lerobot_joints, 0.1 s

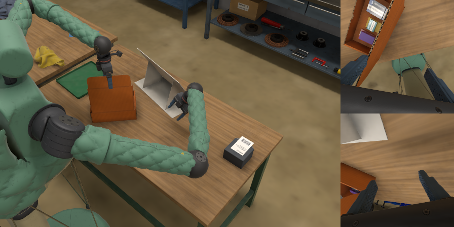R joints 55 41 -66 88 94 -85 48, 776 -173 895, -29 42 -86, -19 -91 -38, 80. L joints 101 45 -103 132 94 -79 59, 551 102 1120, -4 -4 -100, -44 -89 6, 110. Torso joints 794. Base. Camera -254 -1037 2251, 53 46 -71, 66 -75 1
{"right_j1.pos": 55.0, "right_j2.pos": 40.6, "right_j3.pos": -65.8, "right_j4.pos": 88.0, "right_j5.pos": 94.3, "right_j6.pos": -84.9, "right_j7.pos": 47.6, "right_grip.pos": 73, "left_j1.pos": 100.8, "left_j2.pos": 45.0, "left_j3.pos": -103.3, "left_j4.pos": 131.6, "left_j5.pos": 94.2, "left_j6.pos": -78.6, "left_j7.pos": 58.6, "left_grip.pos": 100, "t1.pos": 793.8, "forward.pos": 0.0, "left.pos": 0.0, "turn_left.pos": 0.0}

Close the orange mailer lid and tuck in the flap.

{"right_j1.pos": 55.0, "right_j2.pos": 40.6, "right_j3.pos": -65.8, "right_j4.pos": 87.9, "right_j5.pos": 94.2, "right_j6.pos": -84.8, "right_j7.pos": 47.5, "right_grip.pos": 73, "left_j1.pos": 100.3, "left_j2.pos": 46.5, "left_j3.pos": -103.9, "left_j4.pos": 130.5, "left_j5.pos": 94.0, "left_j6.pos": -77.8, "left_j7.pos": 56.2, "left_grip.pos": 100, "t1.pos": 794.9, "forward.pos": 0.0, "left.pos": 0.0, "turn_left.pos": 0.0}
